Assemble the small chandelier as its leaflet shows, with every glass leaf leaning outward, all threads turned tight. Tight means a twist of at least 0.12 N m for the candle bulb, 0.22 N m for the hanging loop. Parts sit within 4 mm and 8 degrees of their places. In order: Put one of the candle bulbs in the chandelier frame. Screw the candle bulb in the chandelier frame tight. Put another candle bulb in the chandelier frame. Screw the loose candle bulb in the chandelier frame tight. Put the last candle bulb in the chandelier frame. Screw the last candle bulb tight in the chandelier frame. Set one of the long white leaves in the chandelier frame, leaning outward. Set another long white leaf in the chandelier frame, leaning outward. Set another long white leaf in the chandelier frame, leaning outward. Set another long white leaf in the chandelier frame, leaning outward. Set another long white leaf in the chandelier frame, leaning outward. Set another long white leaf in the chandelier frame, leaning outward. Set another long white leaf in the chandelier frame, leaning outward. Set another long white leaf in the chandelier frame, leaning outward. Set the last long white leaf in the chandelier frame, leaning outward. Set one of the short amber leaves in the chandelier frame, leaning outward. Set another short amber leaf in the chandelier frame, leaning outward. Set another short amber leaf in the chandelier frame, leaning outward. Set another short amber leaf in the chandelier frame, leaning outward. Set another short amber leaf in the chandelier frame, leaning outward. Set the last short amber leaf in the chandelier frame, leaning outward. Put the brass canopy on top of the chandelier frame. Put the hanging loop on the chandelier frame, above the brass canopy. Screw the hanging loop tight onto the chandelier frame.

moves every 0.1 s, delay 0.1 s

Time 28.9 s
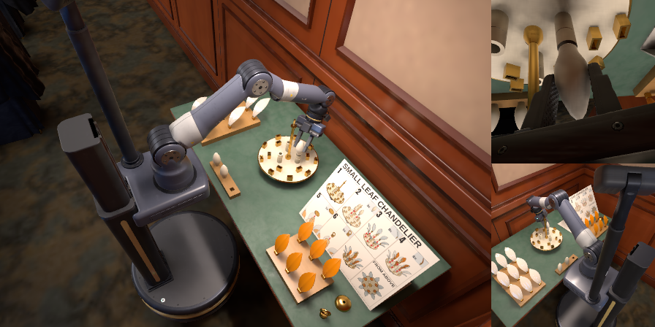C551 R561742468469588464576500435034e511651460

R499500500500521500500
R498500500500532500500
R498500500500541500500
R498500501500546500500
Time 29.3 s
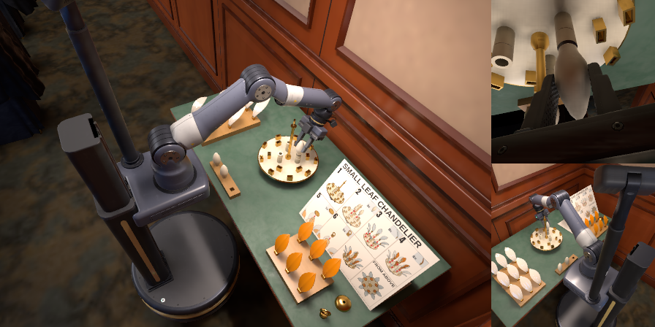C551 R561742469457588481540500408034e515654455

R499500501500548500500
R499500501500549500500
R499500501500549500500
R500500501500548500500
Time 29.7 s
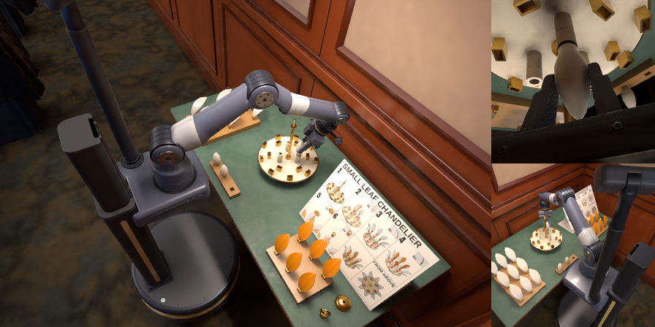C551 R561742469455588515469501405034e515650445

R500500501499548500500
R500500501499548500500
R500500500500548500500
R500500500500548500500
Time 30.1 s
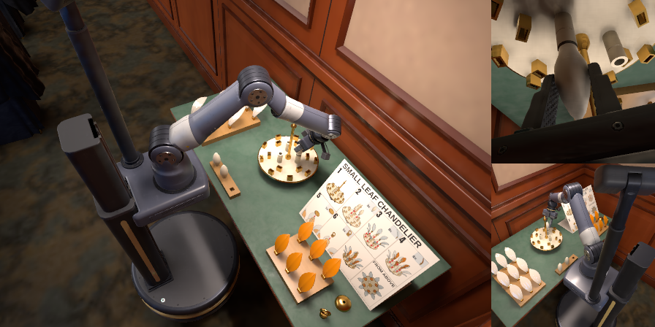C551 R561742470477588542413501450034e509639438

R500500500499548501500
R500500499499546501500
R500500499499544501500
R500500499500536501500
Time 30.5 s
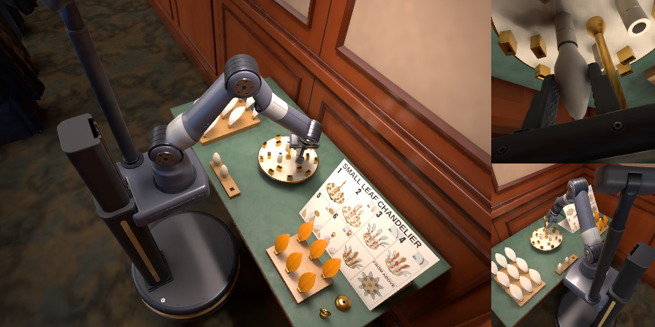C551 R562743470510588547402501519034e500630436

R499500499500526501510
R499500499500513501509
R499499499500504501500
hold
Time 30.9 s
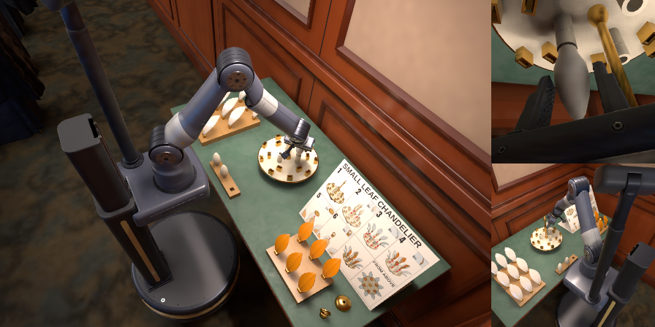C551 R562743470521588544410500543043e497627437

R499499500
hold
hold
R499500500500491500500
R499500500500480500500
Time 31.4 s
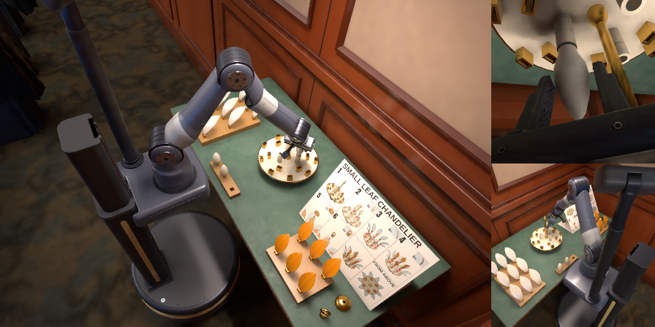C551 R562743470518588544407500538043e497627437

R499499500500469500500
R498499500500461500500
R497500499500454500500
R497500499500451500500
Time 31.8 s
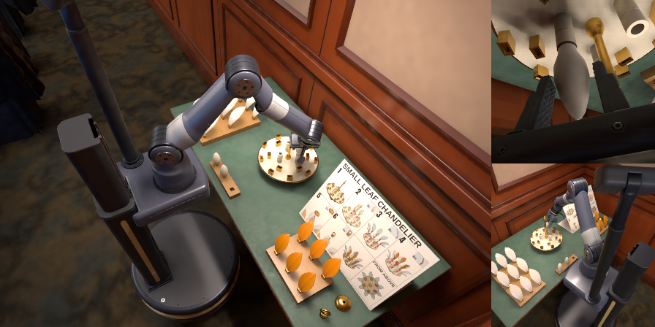C551 R562743470492588547402500482043e505634436

R498500499500451500500
R498500499500450500500
R497500499500450500500
R498499498500450500500
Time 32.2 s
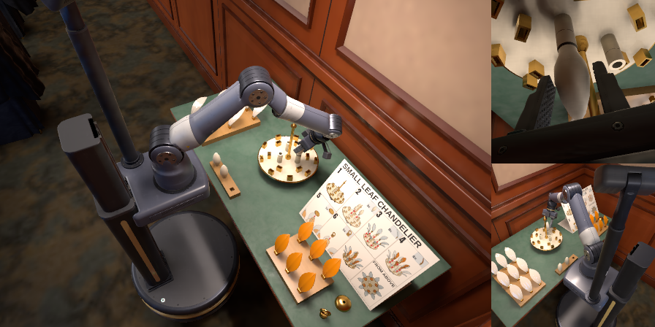C551 R561743470462588528441501419043e513646441

R498499498500451500500
R498500498500451500500
R499500498499450500500
R500499498499451500500
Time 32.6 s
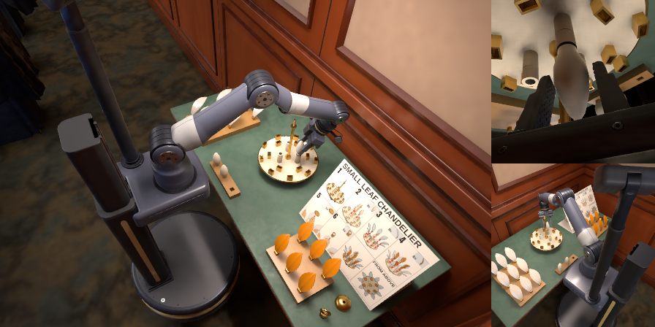C551 R561743469453588494512500401043e516653451

R500499498500453500500
R500499498500457500500
R500499499500465500500
R500499499500476500478
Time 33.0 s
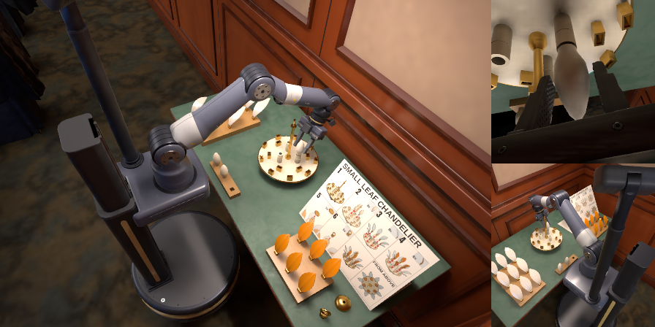C551 R561743468466588468569500427043e512652459

R500500499500487500500
hold
hold
R499499499500502500500
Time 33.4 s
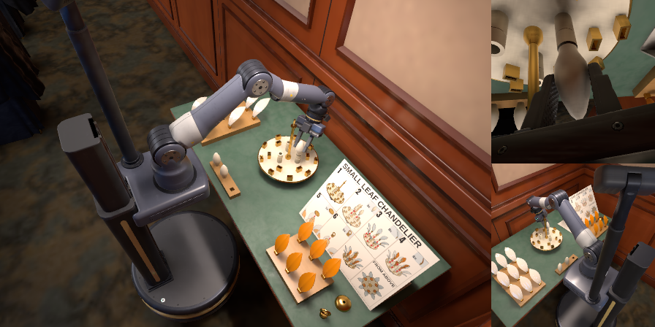C551 R561743468470588464577500436034e511651460

R499500500500511500500
R499500500500521500500
R498500500500532500500
R498500500500542499500
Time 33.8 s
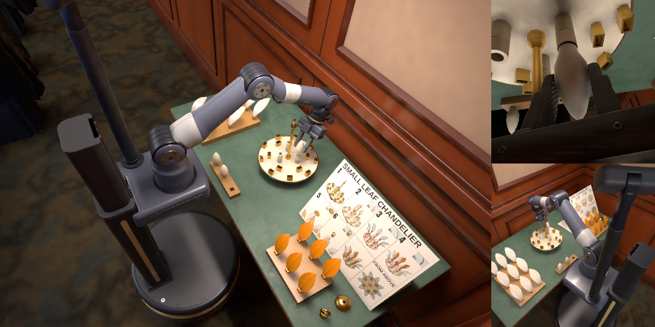C551 R561743468461588474555500417034e514653457

R498500501500547500500
R499500501500548500500
R499500501500549500500
R499500501500549500500
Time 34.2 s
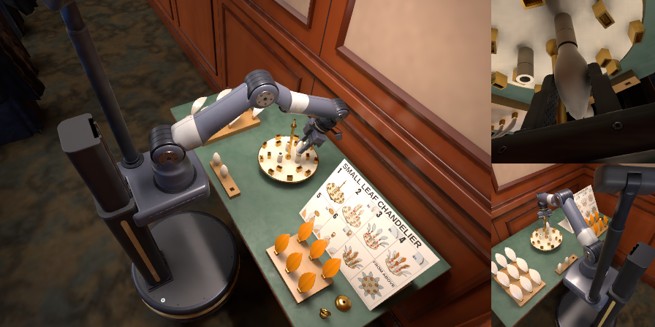C551 R561743469453588506487500401034e516652448

R499500501500549500500
R500500501500549500500
R500500501499549500500
R500500500499548500500
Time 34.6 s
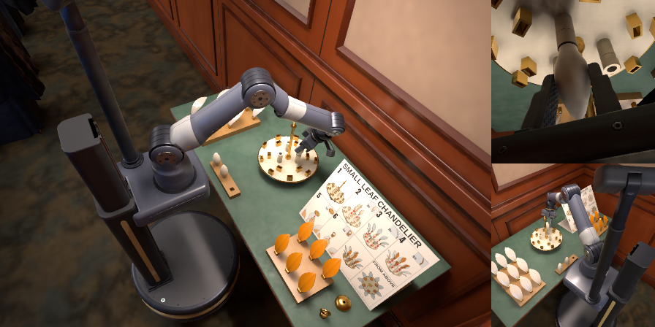C551 R561743470470588537424501435034e511642439

R500500500500548501500
R500500500500548501500
R500500500499548501500
R500500499499545501500
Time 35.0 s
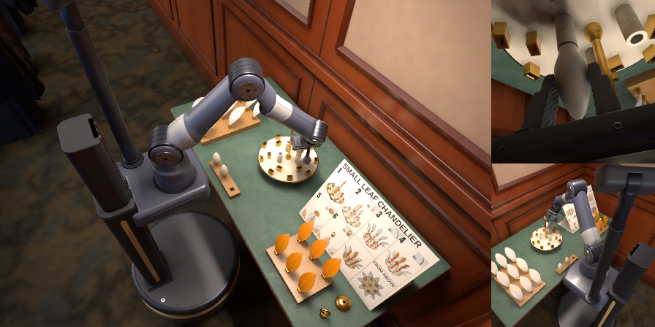C551 R562743470502588548400501503034e502632436

R500500499500536501500
R499499499500526501510
R499499499500514501509
hold
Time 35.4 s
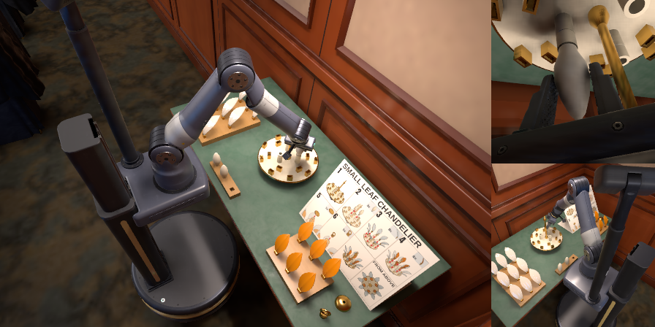C551 R562743470521588544409501542044e497627437

hold
R499500500500498500500
R499500500500491500500
R499500500500482500500
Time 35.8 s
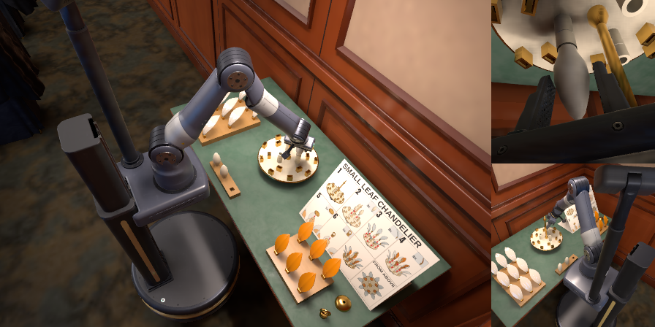C551 R562743470518588545407500537043e497628437

R498500500500470500500
R498499500500461500500
R498499499500455500500
R498500499500451500500
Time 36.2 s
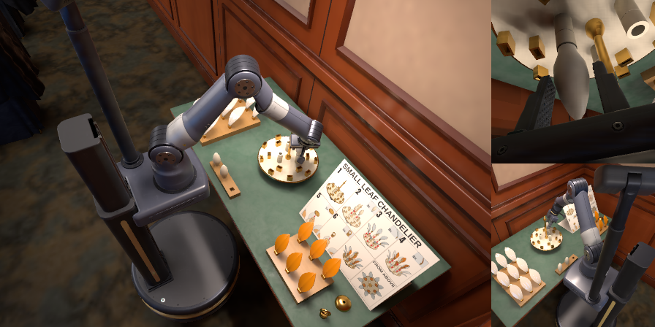C551 R562743470492588547402501482043e505634436

R497500499500451501500
R497500499500450501500
R498500499500451500500
R498500498500450500500
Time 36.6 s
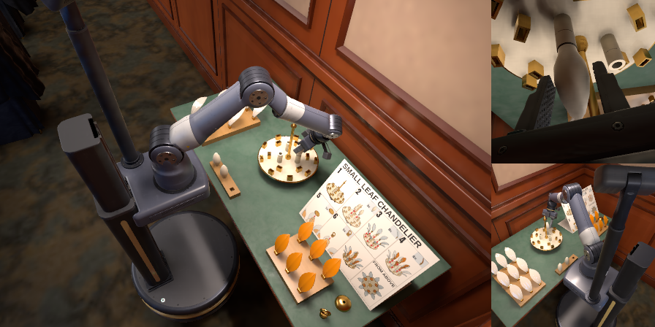C551 R561743470462588529440500420043e513646441

R498499498500450500500
R498499498500451500500
R499500498500450500500
R499500498500450500500
